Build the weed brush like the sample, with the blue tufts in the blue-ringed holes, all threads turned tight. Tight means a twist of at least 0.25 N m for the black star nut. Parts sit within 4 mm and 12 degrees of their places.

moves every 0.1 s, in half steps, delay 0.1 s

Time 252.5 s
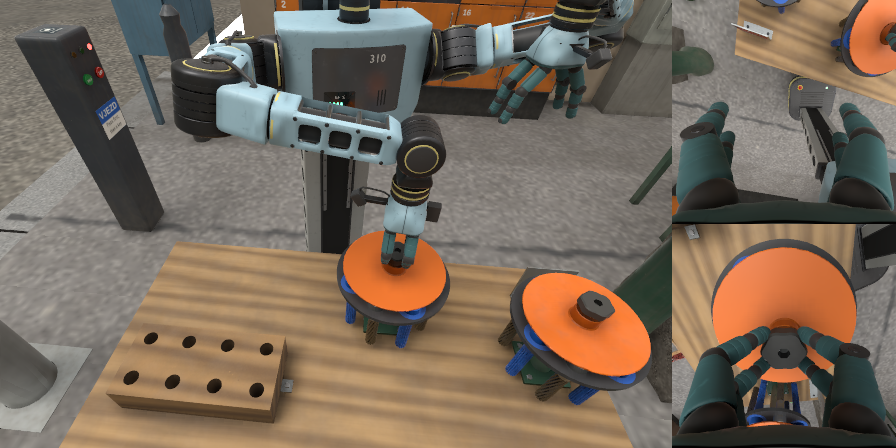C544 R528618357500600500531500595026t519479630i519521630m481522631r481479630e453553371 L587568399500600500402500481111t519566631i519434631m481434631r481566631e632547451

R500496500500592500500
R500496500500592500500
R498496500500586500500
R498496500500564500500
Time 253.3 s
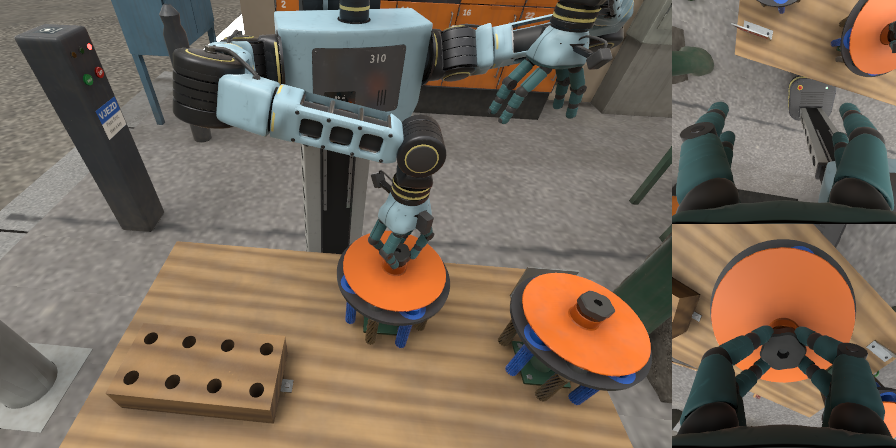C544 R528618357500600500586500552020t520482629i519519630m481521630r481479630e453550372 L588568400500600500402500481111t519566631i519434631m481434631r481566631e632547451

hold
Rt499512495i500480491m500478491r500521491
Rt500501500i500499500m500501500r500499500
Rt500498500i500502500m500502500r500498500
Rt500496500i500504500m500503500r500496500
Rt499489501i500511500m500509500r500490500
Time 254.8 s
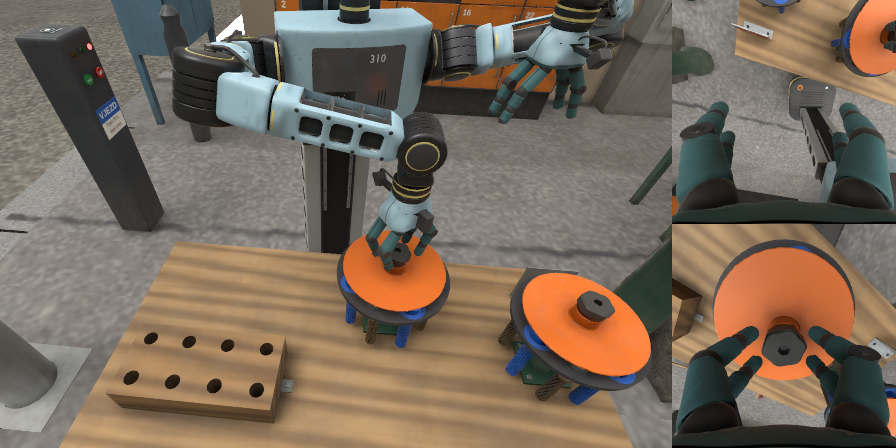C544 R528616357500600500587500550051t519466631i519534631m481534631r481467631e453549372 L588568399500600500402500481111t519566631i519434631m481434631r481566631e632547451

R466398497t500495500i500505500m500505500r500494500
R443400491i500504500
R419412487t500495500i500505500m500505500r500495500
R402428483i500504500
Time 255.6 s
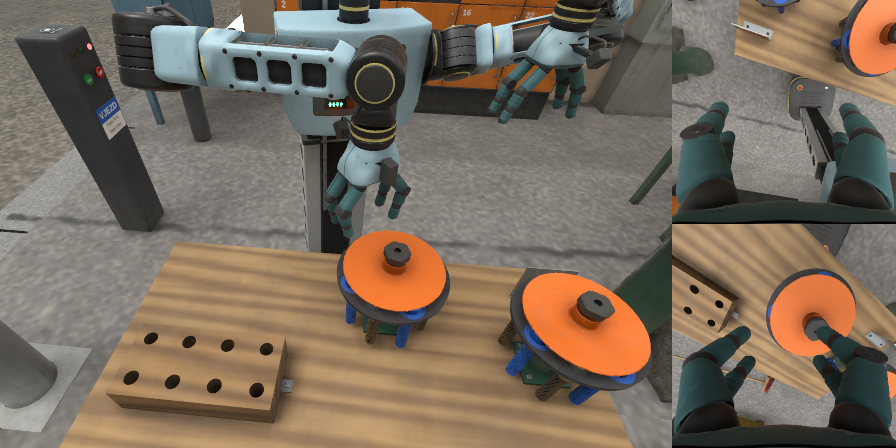C544 R509591354501600500587499550068t519458631i519542631m481542631r481458631e436540377 L587568399500600500402500481111t519566631i519434631m481434631r481566631e632547451

R486494499
hold
hold
hold
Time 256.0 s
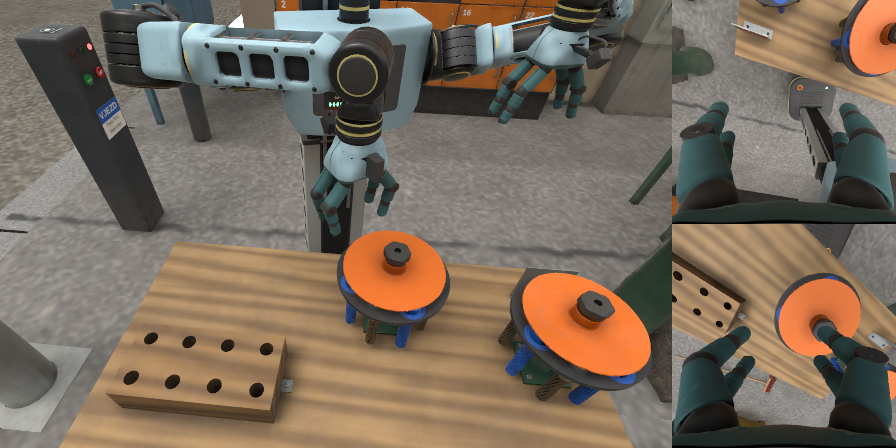C544 R506590353501600500587500550069t519458631i519543631m481543631r481458631e433540377 L587568399500600500402500481111t519566631i519434631m481434631r481566631e632547451

R498498502
hold
R498498502
hold
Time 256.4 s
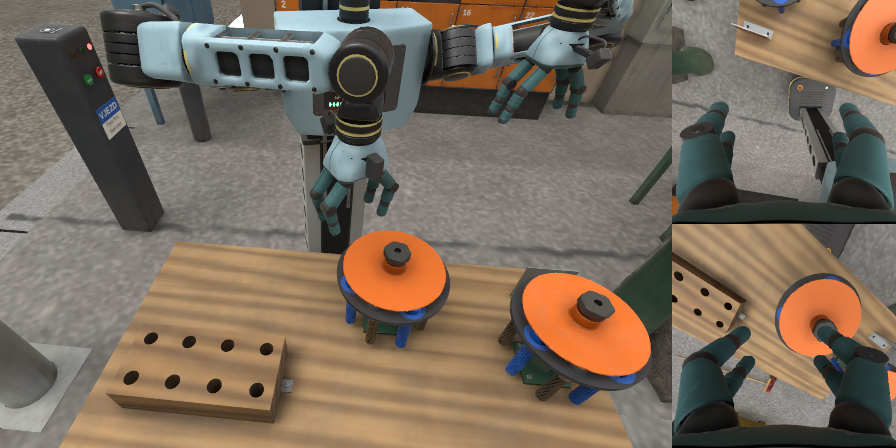C544 R505590353500600500587500550069t519458631i519543631m481543631r481458631e433540378 L587568399500600500402500481111t519566631i519434631m481434631r481566631e632547451

hold
hold
hold
hold
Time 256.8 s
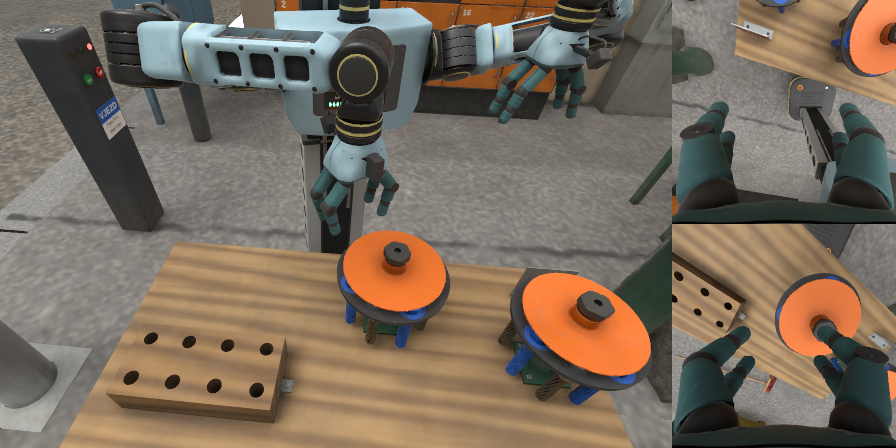C544 R505590353500600500587500550069t519458631i519543631m481543631r481458631e433540378 L587568399500600500402500481111t519566631i519434631m481434631r481566631e632547451

done
